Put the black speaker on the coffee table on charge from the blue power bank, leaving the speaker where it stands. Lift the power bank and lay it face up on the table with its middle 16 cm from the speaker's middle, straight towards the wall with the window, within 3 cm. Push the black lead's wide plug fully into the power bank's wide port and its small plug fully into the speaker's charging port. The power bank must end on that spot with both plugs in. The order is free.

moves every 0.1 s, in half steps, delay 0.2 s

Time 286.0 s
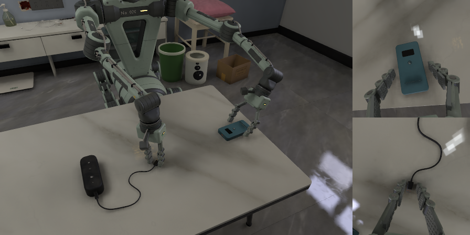C538 R483663399505600498408506539030e428588466 L566663446456587476452500588091e562598540

L500500500500500500460
L500500500500500500460
hold
hold
L500500500500500500460
L500500500500500500460
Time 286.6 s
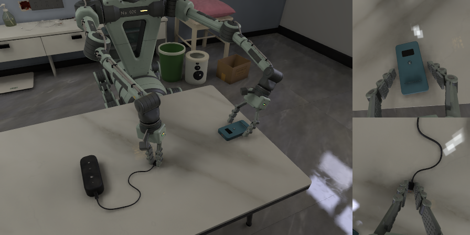C538 R483664399505600498408506539015e428589466 L566663446456587476452500588077e562598540

L500500500500500500490
L500500500500500500490
L500500500500500500490
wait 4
R499494501 L494482500500498500500e508486506
R500486503 L483466499500494500500e519474518
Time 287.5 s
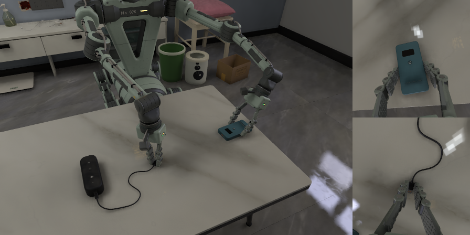C538 R483664399505600498408506539014e428588466 L566663446456587476452500588067e563598540

R500480503 L456464496500488500500
R497484503 L428480494500480500500
R497488503501500501500 L408490493499476501500
R497488505 L396492494500472503500
R498490507501498501500 L390496493500470503500e509484513
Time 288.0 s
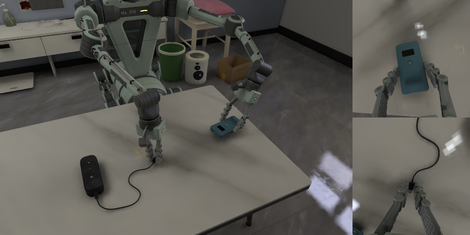C538 R483660400505600498408505539014e426586465 L551658445461587470440501580067e569593548

R495494507501498501500 L390496493500470503500e501480499
R497496508501498501500 L390496493500470503500e494476484
R495496507500498503500 L390496493501470501500
R497496508 L390496493501470501500
R497494508501498501500 L394496492500472503500
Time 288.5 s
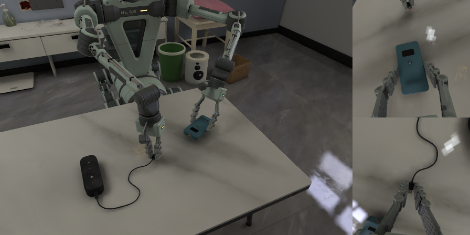C538 R482658402503600499407503537014e423583464 L521657443471587460419500559067e568587546

R495494507503498503500 L405498486500474503500
R495494507 L418500480501476501500
R497494508500500503500 L434500473500482500500e460494452
R498496510500498503500 L452500473499488501500e465496461
R502498514501498501500 L474500480e477496475
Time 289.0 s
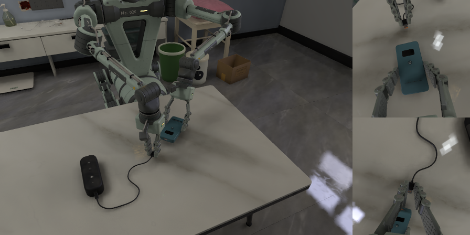C538 R481657404501600500407501536014e421581464 L496657439481587454408500539067e558585533

R503500519e490488498 L489500488500498500500e488502489
R505496517 L498496494e495498494
R506494516 Le497496497
R503504513
R502500506
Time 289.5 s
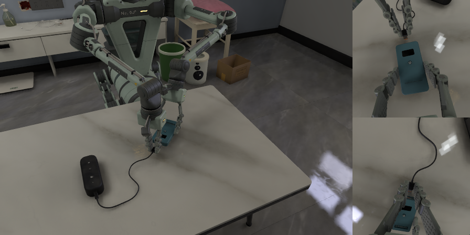C538 R482656408500600500406500535014e419579463 L492657436482587454407500536067e555584529

hold
hold
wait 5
R502500506
R506500510
R505500509
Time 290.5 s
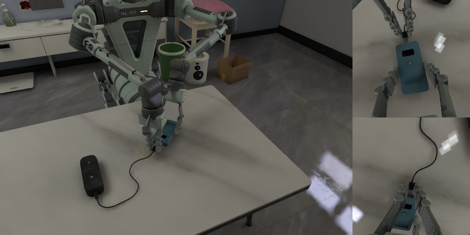C538 R482656409500600500406500535014e418578463 L492657436482587454407500536067e555584529

R502500506501500501500
R502500506
R504500507 L499498499
R502500509 L499498496
R503500513503500497500 L498498494
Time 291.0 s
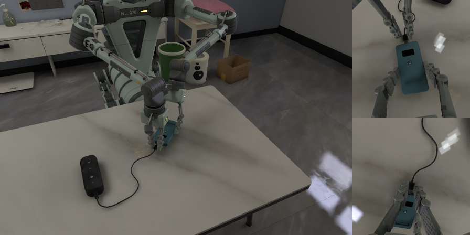C538 R483656411500600500406499535014e419578463 L492657436482587454407500536067e555584529

R507500517506500498500 L498498491
R509500519 L496498490
R510500520507498499500 L496498490
R511498525 L495496488
R511500525 L497498487
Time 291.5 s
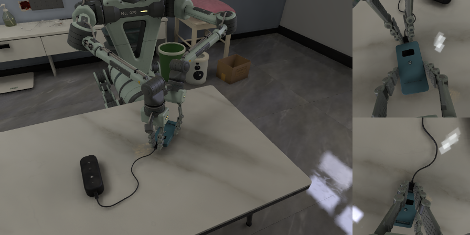C538 R484657412500600501407500536014e417578463 L492657435482587454407499536067e554584529

R511500522
R510500520509498498500
hold
R510498518506498498500 L498496489496498501500
R509498513504498499500 L499496493
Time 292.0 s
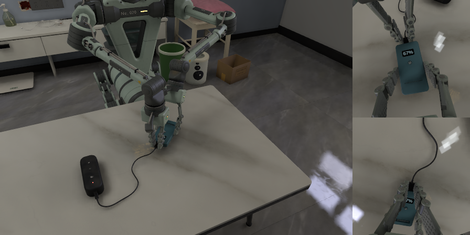C538 R484657413500600501407500536014e417578463 L492657435482587455407499536067e554584528

R505498509503498500500 L499498496
R503500503500500500500 L501498499
R501500501500500500500 L501498501
R499500499500500500500 L501498501
hold
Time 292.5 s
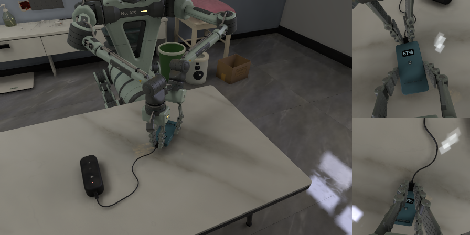C538 R484656413500600500406500535014e418577463 L492657435482587454407500536067e555585529

hold
hold
hold
hold
hold
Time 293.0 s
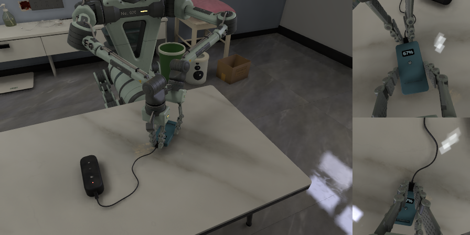C538 R484656413500600501406500535014e417578463 L492657435482587453407500536067e555585529

hold
R499500499499500501517
hold
hold
hold
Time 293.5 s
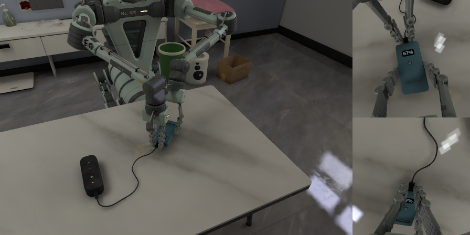C538 R484656413500600500406500535016e417577463 L492657435482587453407499536067e555585529

hold
hold
R500484500
R500458500
R489440499
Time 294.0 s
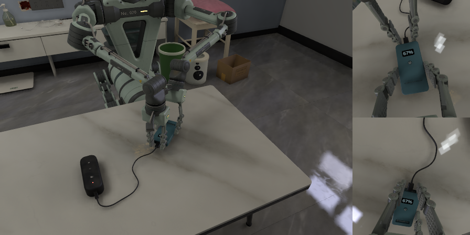C538 R484655413499600500406499535031e417577463 L492657436482587453407500536067e555585529

R470444497e468460497
R444456491 L499498499
R423464488 L496498493500498500500
R409470488 L487500479500492500500
R406472490e415476501 L476498457500486500500
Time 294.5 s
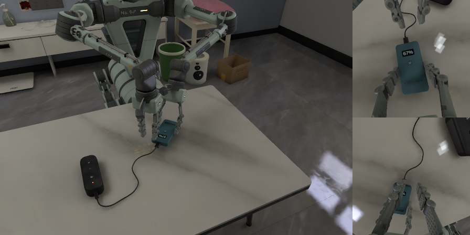C538 R473642412500600499406500535031e405568462 L492657435482587453406500535067e554584529

R404472489e419476505 L468498440500480500500
R404472489e422484508 L463498431500478500500
R406472487e427488511 L459498430497480500500
R406472487e430488514 L455500431497484500500
R406472487e434490516 L449502433497488500500
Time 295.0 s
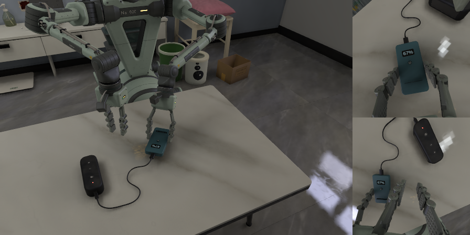C538 R447634408500600499406500535031e382563463 L483657419490587452402499519067e538586516

R406474487e438494518 L444502434497492500500
R421478490e448498517 L451506442497494500500
R444482494e465498512 L462510454497494500500
R466488495e483496507 L473516470
L487520485
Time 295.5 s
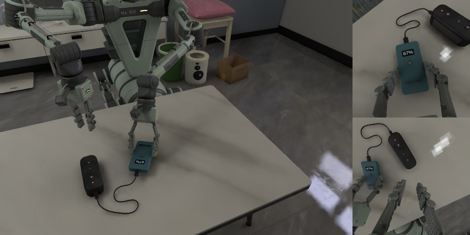C538 R424627406500600500406500535031e366561468 L470659403494587450401499511067e514591507

L496518496
L501512499500500500500
L500506500
R500500500
hold
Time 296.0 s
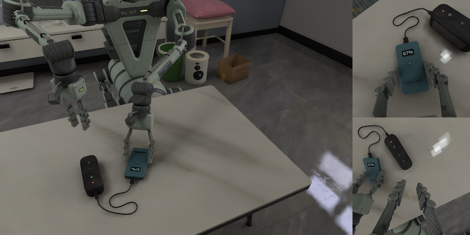C538 R422627405500600500406500535031e365561468 L468663401495587450401500510067e509594506

hold
hold
hold
hold
hold
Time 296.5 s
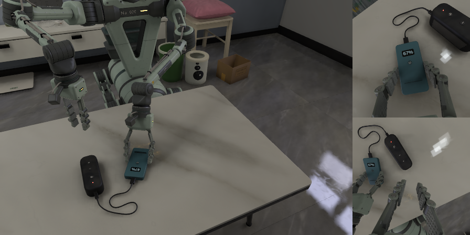C538 R422627405499600500406500535031e365561468 L468663401495587450401500510067e509594506

L500502500500500500527
hold
hold
hold
hold
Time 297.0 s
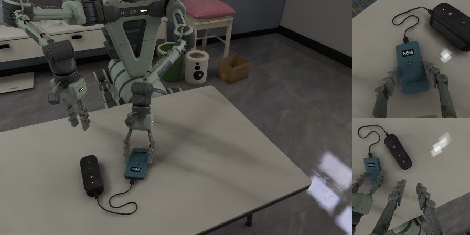C538 R422627405499600500406500535031e365561468 L468664401495587451401500510074e508594506

hold
hold
hold
L501484507
L502456517
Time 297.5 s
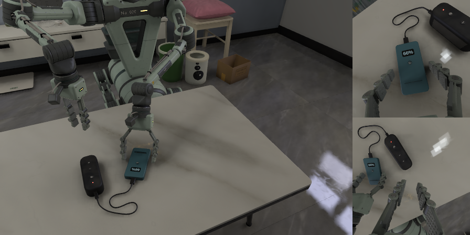C538 R422627405499600500406500535031e365561468 L468664401495587450401500510095e509594506

L503434524
L503428524
L503428521e534452508
L502428520e526452509
L502440517e521462508
